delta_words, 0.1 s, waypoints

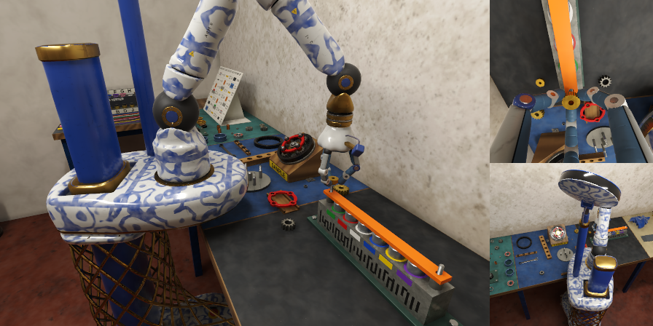R 216 358 673, -1 100 0, -96 -1 29, 22, tips 0 -20 145, 17 9 145, -16 9 145. Base. Camera 509, -2 41 91, 100 4 0

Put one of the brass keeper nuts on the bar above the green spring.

R down 12 away 2 cw 1 close 15t500509496i488493494m512494494 B500501500
